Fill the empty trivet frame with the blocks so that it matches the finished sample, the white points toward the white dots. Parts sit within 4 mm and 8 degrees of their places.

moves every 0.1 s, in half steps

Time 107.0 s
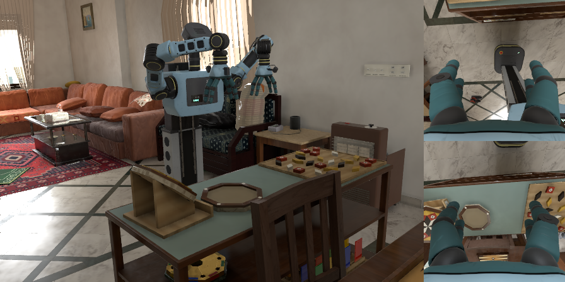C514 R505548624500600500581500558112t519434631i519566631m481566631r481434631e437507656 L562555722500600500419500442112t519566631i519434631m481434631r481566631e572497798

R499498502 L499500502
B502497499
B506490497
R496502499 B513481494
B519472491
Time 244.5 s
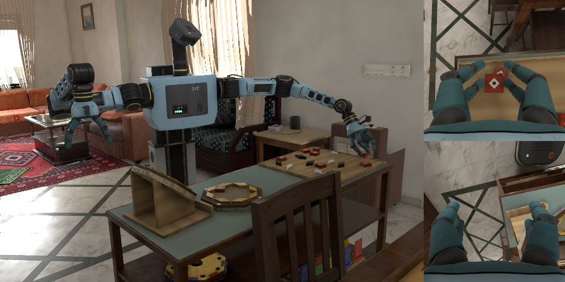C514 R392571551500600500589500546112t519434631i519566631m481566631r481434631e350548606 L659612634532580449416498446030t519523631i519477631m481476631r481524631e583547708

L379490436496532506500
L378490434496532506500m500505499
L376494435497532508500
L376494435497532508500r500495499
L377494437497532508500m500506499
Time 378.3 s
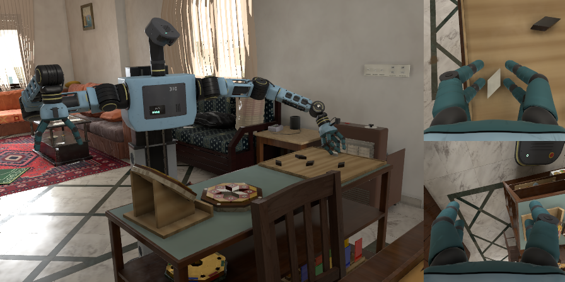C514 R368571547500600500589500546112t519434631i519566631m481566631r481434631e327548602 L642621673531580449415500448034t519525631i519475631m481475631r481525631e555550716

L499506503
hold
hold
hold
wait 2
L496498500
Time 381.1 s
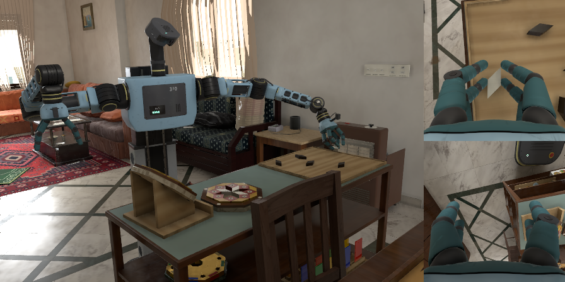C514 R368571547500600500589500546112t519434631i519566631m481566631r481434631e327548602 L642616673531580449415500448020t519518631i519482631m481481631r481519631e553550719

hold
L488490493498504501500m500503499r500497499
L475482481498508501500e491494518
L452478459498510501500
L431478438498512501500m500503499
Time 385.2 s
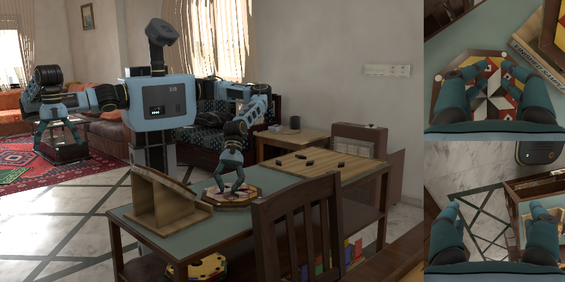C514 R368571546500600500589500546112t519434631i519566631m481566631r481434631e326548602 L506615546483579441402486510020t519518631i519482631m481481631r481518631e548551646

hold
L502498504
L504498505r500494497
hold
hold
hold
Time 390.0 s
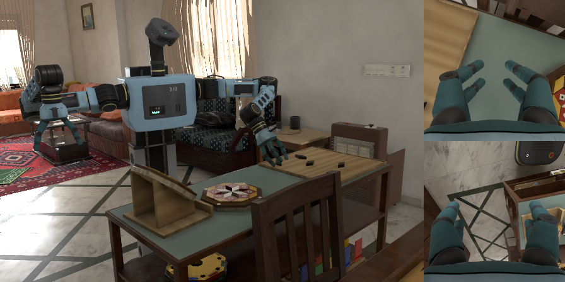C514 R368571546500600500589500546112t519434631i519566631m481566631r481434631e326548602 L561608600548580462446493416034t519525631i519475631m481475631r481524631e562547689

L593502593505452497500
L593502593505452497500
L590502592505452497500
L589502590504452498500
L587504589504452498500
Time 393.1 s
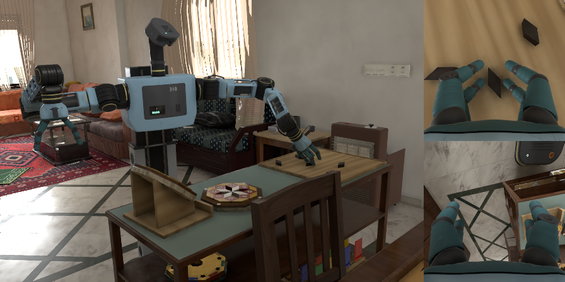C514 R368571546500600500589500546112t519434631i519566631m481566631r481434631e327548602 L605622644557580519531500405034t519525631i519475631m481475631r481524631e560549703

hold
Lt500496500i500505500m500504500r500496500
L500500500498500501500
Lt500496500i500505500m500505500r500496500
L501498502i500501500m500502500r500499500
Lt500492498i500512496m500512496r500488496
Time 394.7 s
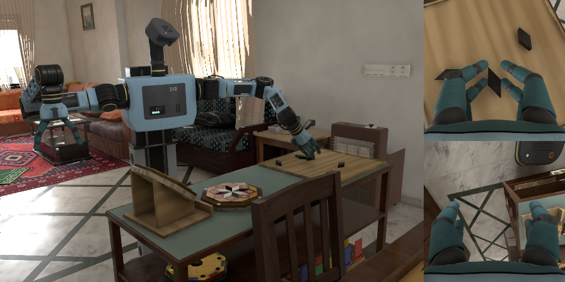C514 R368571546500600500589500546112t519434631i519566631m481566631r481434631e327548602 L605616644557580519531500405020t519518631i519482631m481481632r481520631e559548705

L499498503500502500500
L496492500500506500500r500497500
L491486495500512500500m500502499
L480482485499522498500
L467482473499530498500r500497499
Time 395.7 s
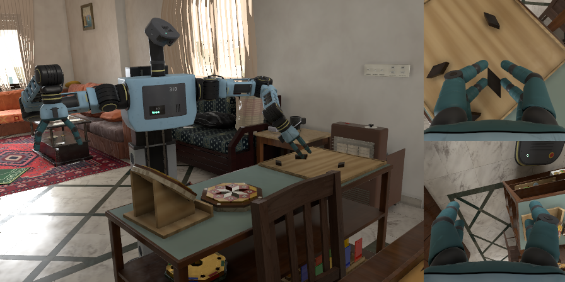C514 R368571546500600500589500546112t519434631i519566631m481566631r481434631e327548602 L591611631561579496494500400020t519518631i519482631m481481631r481519632e558548707

Re499500498 L420494434501546502500e508496474
L416494431501544502500e511496466
L416494429498544501500e511496462
L414496430498544501500m500504499e509500458
L413494428498546501500m500505499e509498454
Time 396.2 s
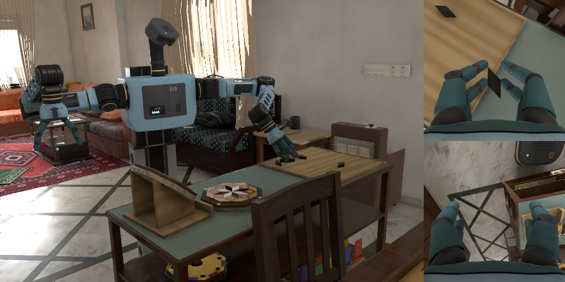C514 R368571546500600500589500546112t519434631i519566631m481566631r481434631e327549602 L574610616557579478464500407020t519518631i519482631m481481631r481519631e560547700

L411496429500546500500
L411496429500546500500r500496499
L411496429499546503500
L411496429499546503500
L411496429498546501500
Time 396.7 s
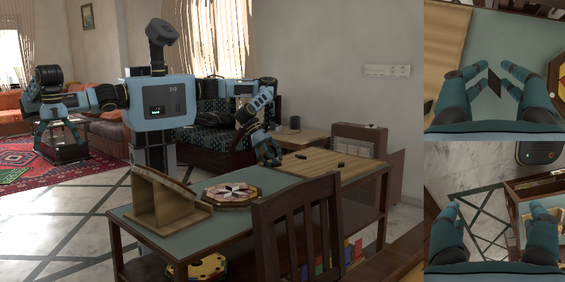C514 R368571546500600500589500546112t519434631i519566631m481566631r481434631e327549602 L555609600546580460434500425020t519518631i519482631m481481631r481519631e562547688

L411496429498546501500e497498433
L413496428498546501500e494494432
L414498430500546500500m500505499r500495500e492494431
L415498432500546500500e487498431
L415500434498544501500e488496437
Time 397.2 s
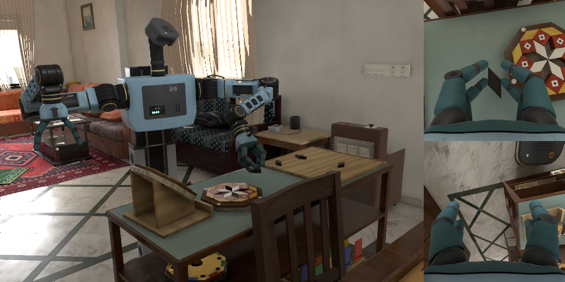C514 R368571546500600500589500546112t519434631i519566631m481566631r481434631e327549602 L533609582528580447411501455020t519518631i519482631m481482631r481519632e561546672

L416500436499546503500r500494499e484498439
L422502438499546503500
L425504440498546501500r500494498
L430508445498544501500
L440514453498544501500
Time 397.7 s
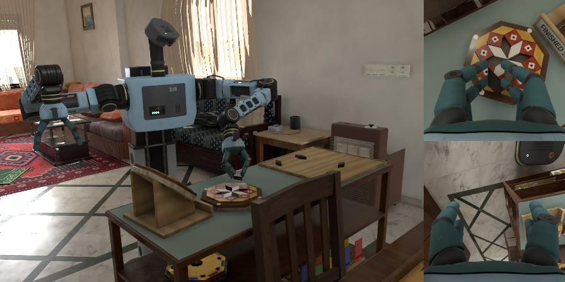C514 R368571546500600500589500546112t519434631i519566631m481566631r481434631e327549602 L516610569510580441401501484020t519518631i519482631m481481632r481519632e556547659

L452520463498540501500
L469526477498530501500
L484528490498520501500
L496520497m500506498r500494498
hold
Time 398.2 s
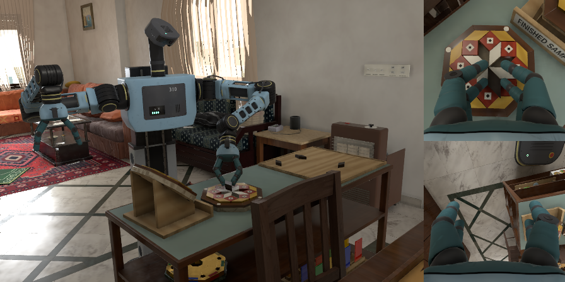C514 R368571546500600500589500546112t519434631i519566631m481566631r481434631e327549602 L507615562496580440400501508020t519518631i519482631m481481632r481518632e554549654

L501502502r500494497
hold
hold
hold
hold
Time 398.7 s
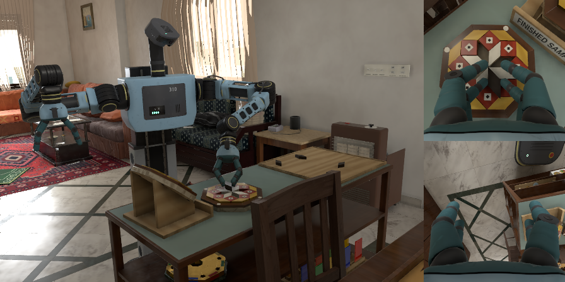C514 R368571546500600500589500546112t519434631i519566631m481566631r481434631e327549602 L507615562495580440400500509020t519518631i519482631m481481631r481518631e554549654

L503500501501500502500m500506497
hold
L501502502
L501504502m500507498r500494499
L501506502
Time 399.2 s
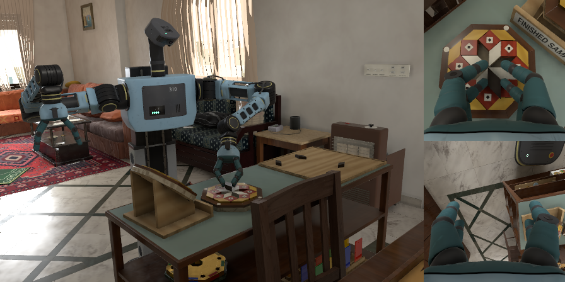C514 R368571546500600500589500546112t519434631i519566631m481566631r481434631e327549602 L507616562494580440400500509020t519518631i519482631m481481631r481518631e554549654

L501506502
hold
hold
L500500504t500507500i500493500m500500499r500500499
Lm500498499r500502499
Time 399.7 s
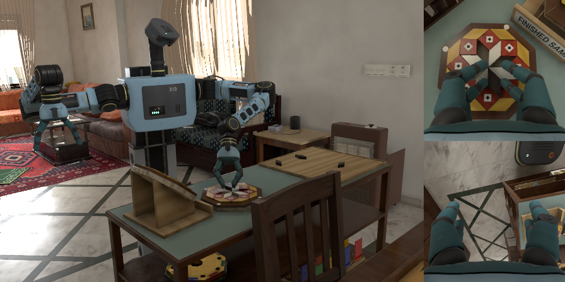C514 R368571546500600500589500546112t519434631i519566631m481566631r481434631e327549602 L507617562494580440400500509025t519521631i519480631m481481631r481519631e554550654

Lm500497499r500503499
Lm500497500r500504499
Lm500497500r500504500
L501496502m500497501r500504500
L501482502m500496501r500503501
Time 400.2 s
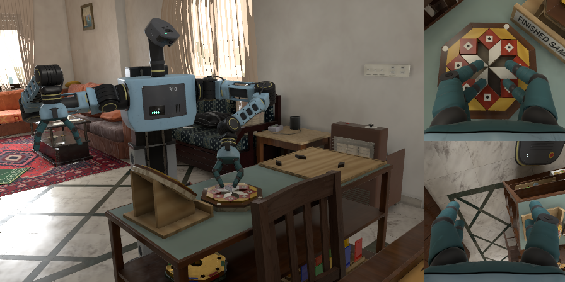C514 R368571546500600500589500546112t519434631i519566631m481566631r481434631e327549602 L507617562494580440400500509033t519525631i519475631m481477630r481524630e554550654

L503466507
L520458533r500501501e519472535
L540460561
L561472586500502500500
L572484601
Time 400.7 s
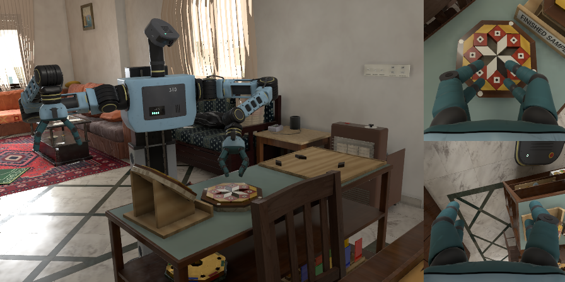C514 R368571546500600500589500546112t519434631i519566631m481566631r481434631e327549601 L513609570494580440400500509033t519525631i519475631m481475631r481525631e559545665

L578494609
L578498609
L578500609
L579502611
L579502611
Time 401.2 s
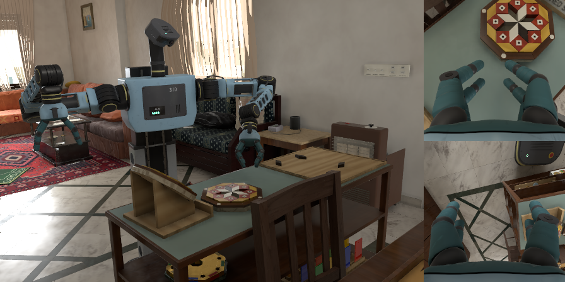C514 R368571546500600500589500546112t519434631i519566631m481566631r481434631e327549601 L532609596494580440401500510033t519525631i519475631m481475631r481525631e561546696

L581502610
L581502610
L581502610
L579504611e430508613
L579504611e426512600
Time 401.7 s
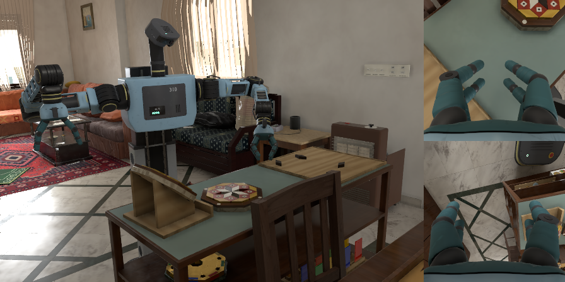C514 R368571547500600500589500546112t519434631i519566631m481566631r481434631e327549601 L550609620494580440401500510034t519525631i519475631m481475631r481525631e549548725

L577506612e425514584
L577508612
L573514607500502500500
L566522597
L548532573502502499500
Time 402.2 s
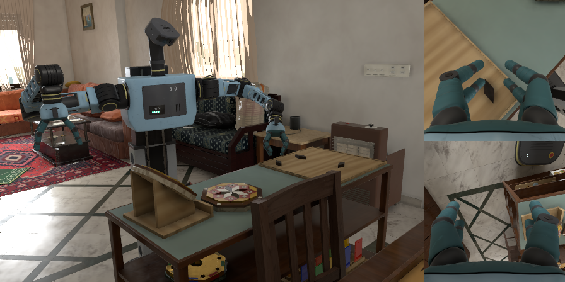C514 R368571547500600500589500546112t519434631i519566631m481566631r481434631e327548602 L565612642493579439401500511034t519525631i519475631m481475631r481525631e535551740

L528538544502502499500e486512509
L512530521e496510502
hold
hold
hold
hold
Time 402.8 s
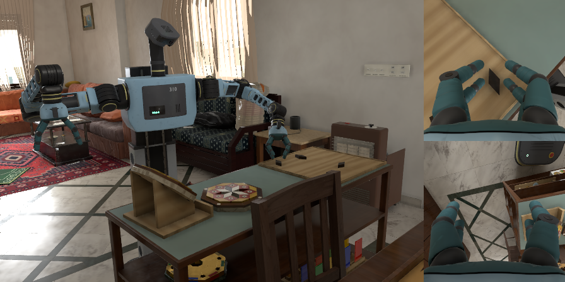C514 R368571547500600500589500546112t519434631i519566631m481566631r481434631e327549601 L568616646493580440401500512034t519525631i519475631m481475631r481525631e533552742

L500512500500504500500
L499526498500506500500
L499532498
L500526500
L498516501
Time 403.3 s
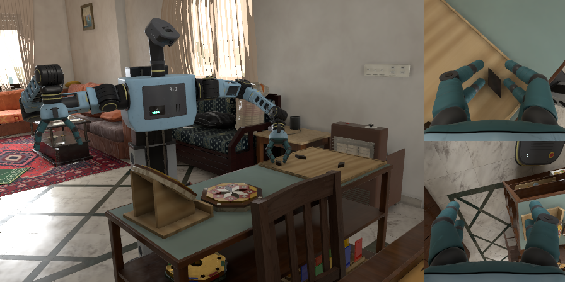C514 R368571547500600500589500546112t519434631i519566631m481566631r481434631e327549601 L568622645491580440401500514034t519525631i519475631m481475631r481525631e535552740

hold
hold
hold
Lt500495500i500505500m500505500r500495500
L501500502500502500500
Li500505500r500495500
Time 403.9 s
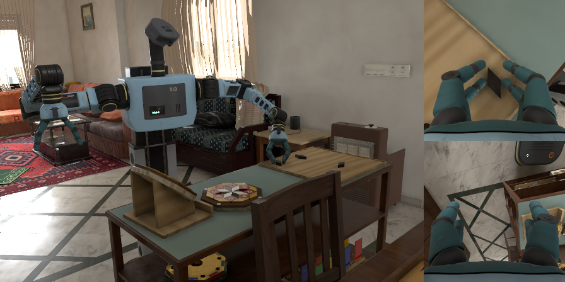C514 R368571547500600500589500546112t519434631i519566631m481566631r481434631e327549601 L568622645491580440401500515026t519521631i519479631m481478631r481521631e535552740

Lt500499500i500501500r500499500
Lt500492498i500512496m500512497r500487496
L500498500t500498500i500502500m500502500r500498500
L500490500t500492497i500514495m500513495r500486495
L498482501t500502501i500496501m500501500r500500501
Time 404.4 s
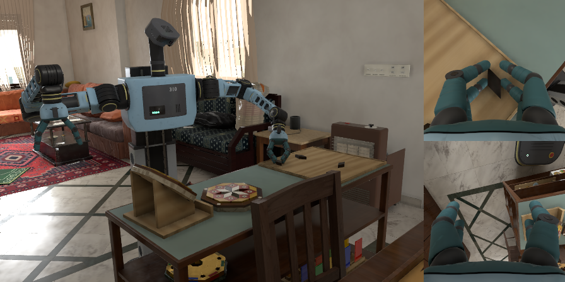C514 R368571547500600500589500546112t519434631i519566631m481566631r481434631e327549601 L568621645491580441401500515010t519514629i519488629m481482630r481518631e535552740

L499468503
L498462501t500504502
L498468501m500501501
Li500499501r500498499
Lm500502500r500497499
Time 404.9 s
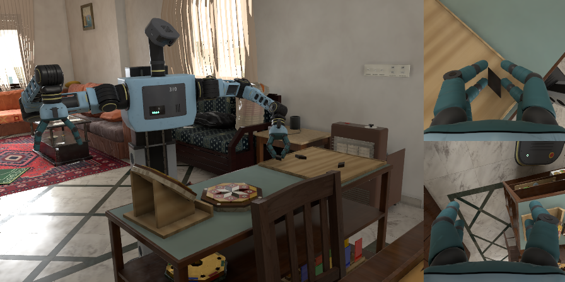C514 R368571547500600500589500546112t519434631i519566631m481566631r481434631e327549601 L567616645491580441401500515020t519518631i519482630m481481632r481520632e534551741

hold
hold
L496490491m500503499
L488480479r500497499
L474476455499498498500e519496484
L460476430m500503499e532498474
